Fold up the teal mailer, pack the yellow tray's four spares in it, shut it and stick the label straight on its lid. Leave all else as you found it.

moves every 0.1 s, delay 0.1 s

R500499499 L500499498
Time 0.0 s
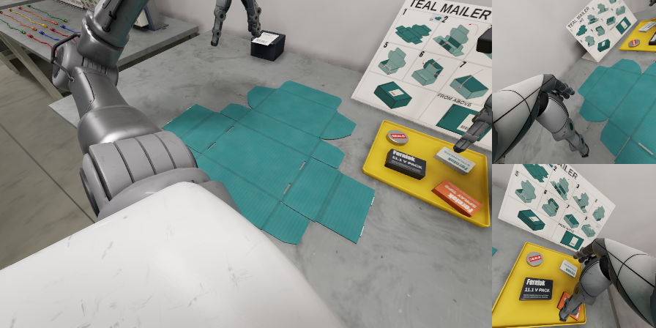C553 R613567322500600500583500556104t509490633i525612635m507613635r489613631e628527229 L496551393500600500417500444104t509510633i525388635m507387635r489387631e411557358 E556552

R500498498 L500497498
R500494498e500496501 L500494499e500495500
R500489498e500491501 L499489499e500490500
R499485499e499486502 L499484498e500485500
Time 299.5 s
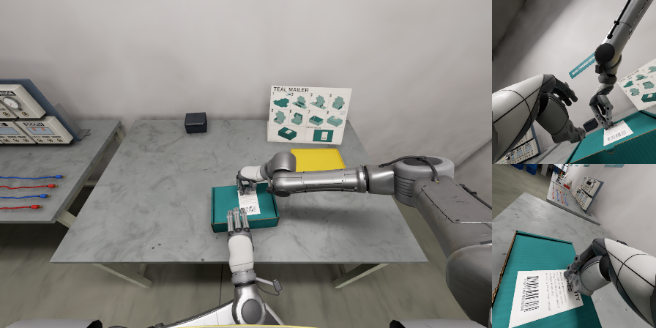C549 R500670361485599494411489544000t519550629i529555635m506547631r489546561e603591317 L495649319488547587513588454059t512487634i525411635m506411635r489411632e421646236 E500549

R518489498 L476486491
R527495496r500499502 L476486490
R521507495m500504502r500498503 L477486490e476493497
R508516498i499499500r500498504 L476486491
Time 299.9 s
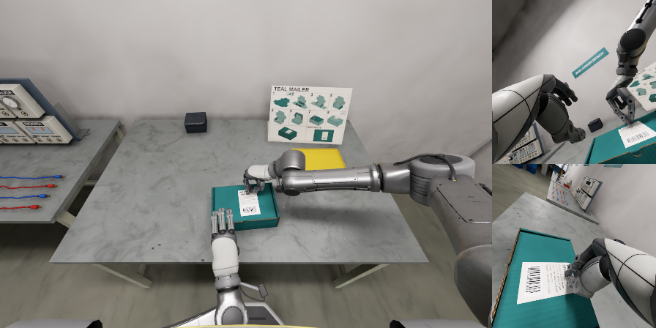C549 R508669360485599494411489544000t518543631i528556636m506553635r489546562e609588314 L485643315488547587513588454059t512487634i525411635m506411635r489411632e411643233 E500549

R500513499t502511497i497493498m499495497r500499503 L475487492
R501508499t505524489i495487494m499491495r500500501 L476488493
R503499497t505526488i495486493m499491495r500501498 L486492496
R504490493t503514494i497492496m500496499r500501497
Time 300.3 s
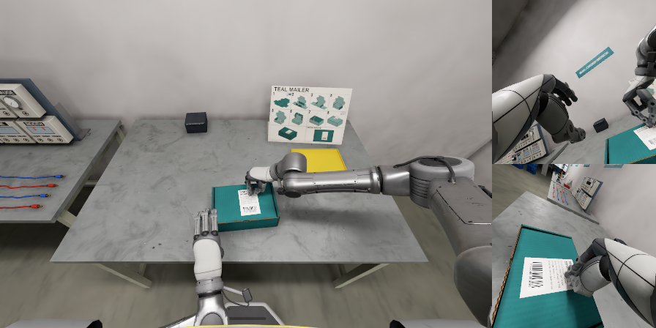C549 R509670360486599494411489544000t519551629i529553635m505545630r489545564e610588314 L477638312489547587513588454059t512487634i525411635m506411635r489411632e403640230 E500549

R503488478t500502499i496496499m500503503r500501497
R503494466t499493502i497501501m500508505r500501497
R502508472t498491502i498500500m501508504r500501498
R500516488r500500501
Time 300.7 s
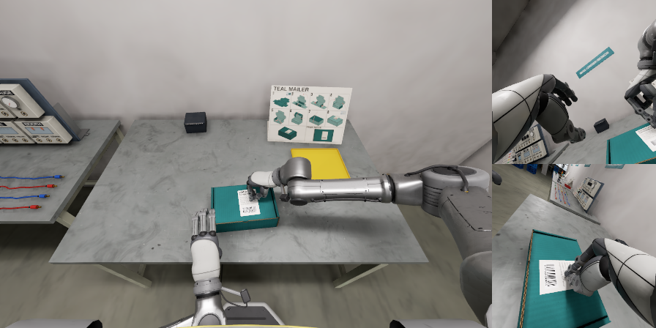C549 R510669350485599495411489544000t518547630i527555636m506548632r489546560e614593308 L477638312488547588513588455059t512487634i525411635m506411635r489411632e402640230 E500549

R499514498r500499503
R500506500m500504503r500499504
R500496500r500499503
R496488501
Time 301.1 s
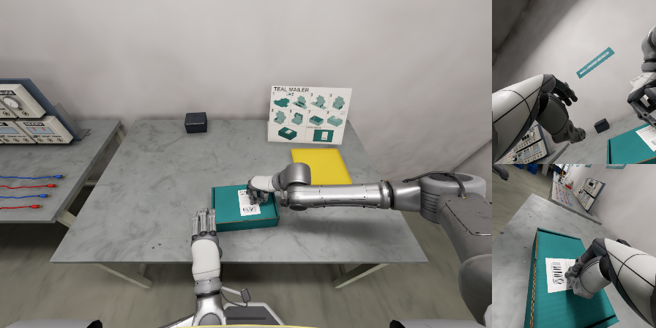C549 R510670350486599494411490544000t518544630i526553635m506549632r489545564e614594308 L477638312488547588513588455059t512487634i525411635m506411635r489411632e403640230 E500549

R482488504
R471495506i501503501r500500501
R477507504
R491516501
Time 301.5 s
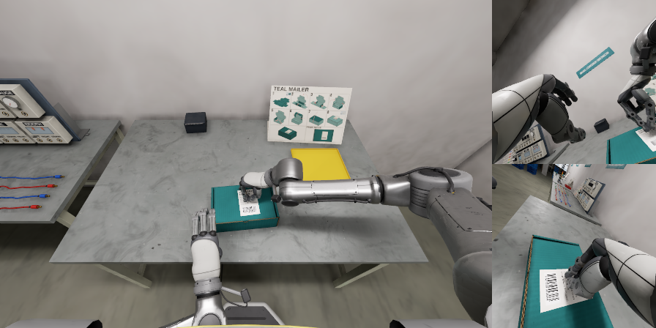C549 R501669352486599494411490544000t518542631i527554636m506553635r489545565e608595311 L477638312488547587513588455059t512487634i525411635m506411635r489411632e403640230 E500549

R500513499t502511496i499496498m500495497
R504506498t505523490i497489495m500491496r500500499
R504496496t503516493i498493497m500494498r500501497
R504487493t501506498i499499500m501499501
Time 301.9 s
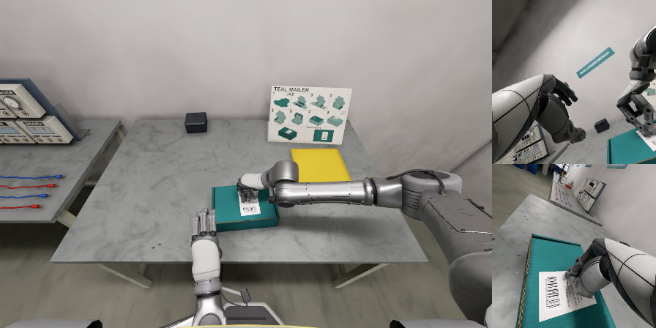C549 R501670352486599494411490544000t518546630i528551635m505546631r489545564e607597311 L477638312488547588513588455059t512487634i525411635m506411635r489411632e403640230 E500549

R503485479t499496501i499504502m502507504r500501497
R503494465t499495501m501506503r500501498
R502509472r500499500
R501519489r500499502e498510494
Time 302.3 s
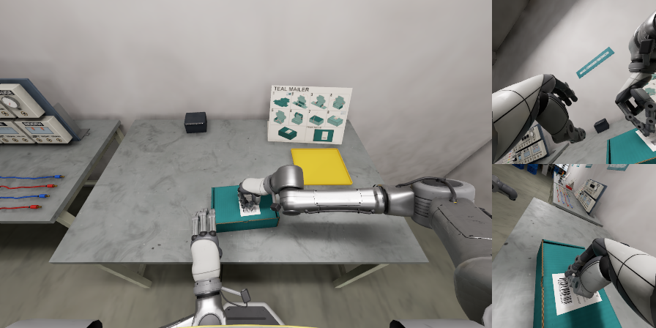C549 R502668342486599495411489544000t518543630i527555636m506551634r489546561e612600305 L477638312488547588513588455059t512487634i525411635m506411635r489411632e403640230 E500549

R500516498r500499503e496504500
R501506500t502511496i498494497m499496498r500499503e499500501
R504496500t505523489i496487494m499492496r500500501e503495501
R508486499t505525488i496487494m499490495r500501497
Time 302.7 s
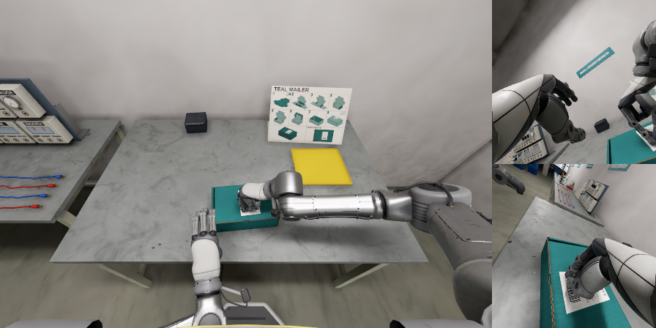C549 R502670342486599494411490544000t518546629i527553635m505549632r489545565e612600305 L477638312488547588513588455059t512487634i525411635m506411635r489411632e403640230 E500549

R518485498t503514494i497492497m500495498r500501497
R527494496t500502499i497497499m501503502r500501497
R521509497t499492502i497501500m501508504r500501497
R508519498t498491502i498501500m501508504r500501498
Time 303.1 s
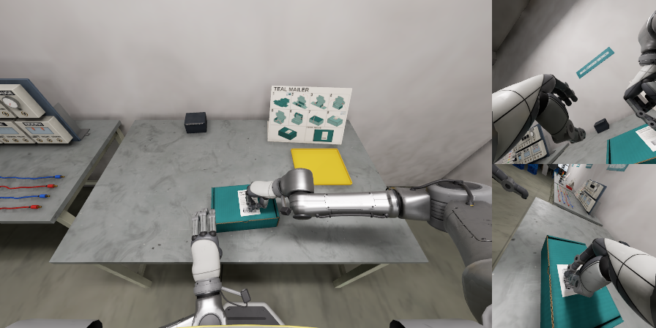C549 R510668341485599494411489544000t519548628i527554635m506546631r489546561e618596302 L477638312488547588513588455059t512487634i525411635m506411635r489411632e403640230 E500549

R500515499r500500501
R499504500r500499504
R500494500r500498504
R502481500t499497501i501501501m500506504r500499503
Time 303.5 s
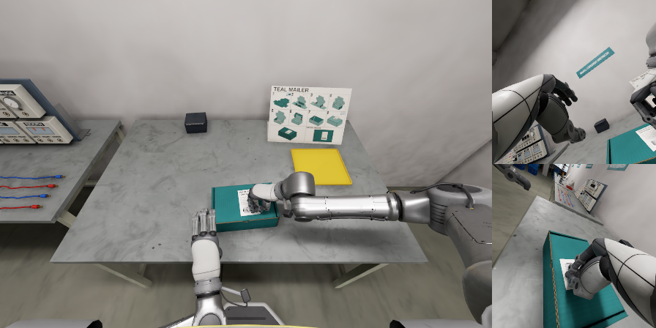C549 R511670342485599494411489544000t518545629i526555635m506549632r489546563e618597302 L477638312488547588513588455059t512487634i525411635m506411635r489411632e403640230 E500549

R510467500500501500500t498490502i502508502m501513504r500499503
R521463499501503500500t496478502i502520503m501522503r500499505
R534472499502505500500t495468502i502533501m500532501r500499506
R543483499503508500500i499525499m500523499r500499505
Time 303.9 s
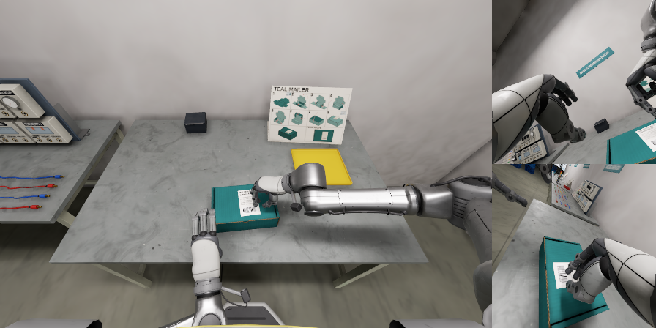C549 R519657342485599496413489547034t514524632i529574638m507573637r489544568e627588298 L477638312488547588513588455059t512487634i525411635m506411635r489411632e403640230 E500549

R547490500503509500500t498486501i498515498m500516499
R548492500503509500500t499496501i497505498
R547492500503509500500t500500501
R547491500503509500500i499500499
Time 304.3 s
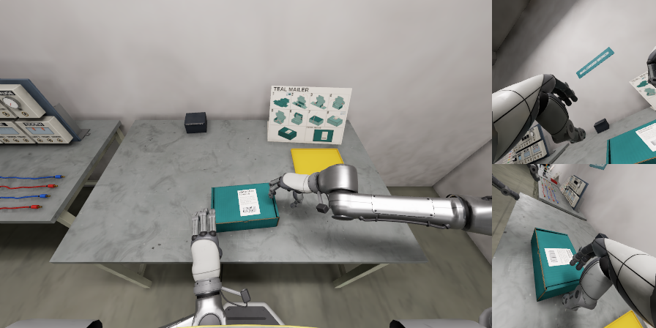C549 R539653342485599503420486558063t512510633i526589636m507588636r489543571e640583284 L477638312488547588513588455059t512487634i525411635m506411635r489411632e402640230 E500549

R547491500504510500500t500502501
R547491499504510500500
R547492499503509500500t500501500
R547492500503509500500t500501500
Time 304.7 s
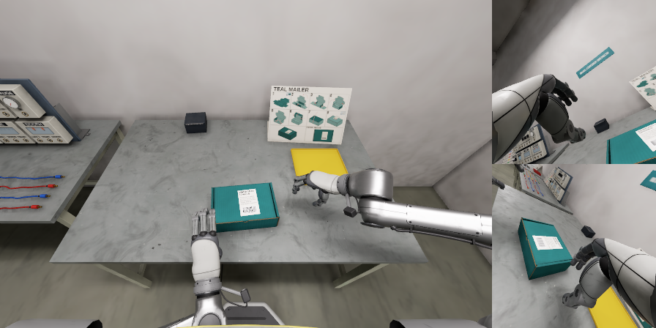C549 R560650343485598510429482568061t512512634i526589635m507589636r489543571e649576269 L477638312488547588513588455059t512487634i525411635m506411635r489411632e402640230 E500549

R547492501504510500500t500501500
R543492500504509500500
R527495499
R509498499501502499500
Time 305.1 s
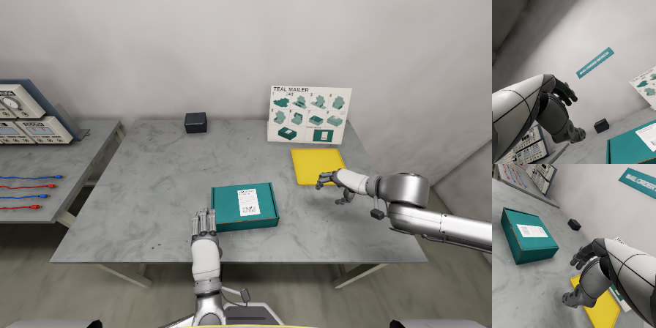C549 R577647344486598516437479574060t512513634i526589635m507589636r489543571e653570257 L476638312488547588513588455059t512487634i525411635m506411635r489411632e402640231 E500549

hold
hold
R499499499500500500500
hold
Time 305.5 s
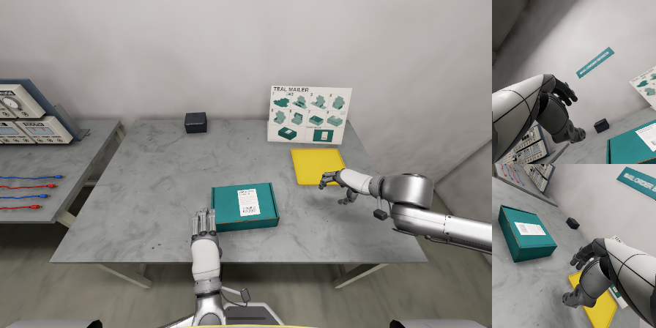C549 R577647344487598516437479575060t512513634i526589635m507589636r489543571e654570256 L477638312488547588513588455059t512487634i525411635m506411635r489411632e402640230 E500549

L499499497
hold
hold
L499500499
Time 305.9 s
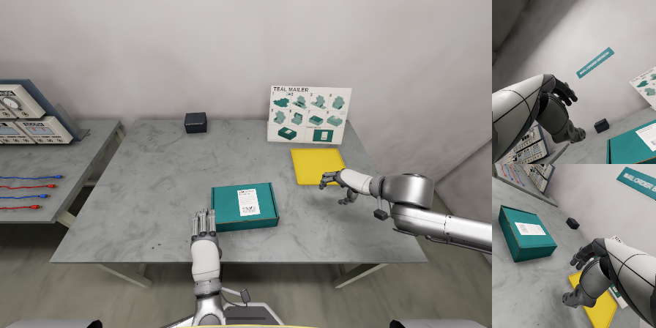C549 R577647344487598516437479575060t512513634i526589635m507589636r489543571e654570256 L476638312488547588513588455059t512487634i525411635m506411635r489411632e402640230 E500549

hold
hold
hold
hold
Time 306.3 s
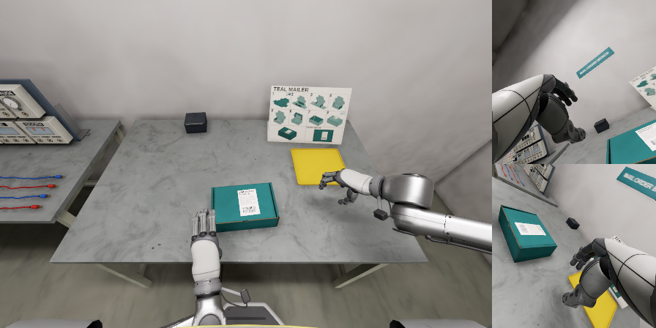C549 R577647344487598516437479575060t512513634i526589635m507589636r489543571e654570256 L477638312488547588513588455059t512487634i525411635m506411635r489411632e402640230 E500549

hold
hold
hold
hold
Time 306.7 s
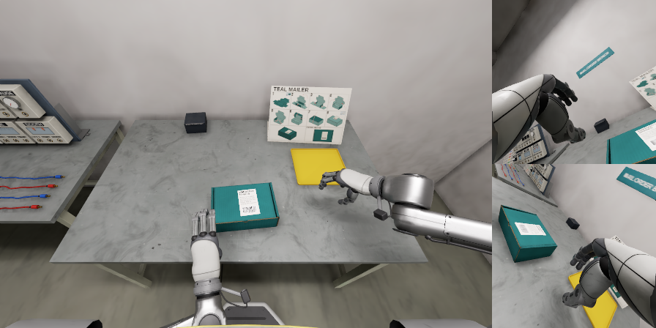C549 R577647344487598516437479575060t512513634i526589635m507589636r489543571e654570256 L477638312488547588513588455059t512487634i525411635m506411635r489411632e402640230 E500549

done
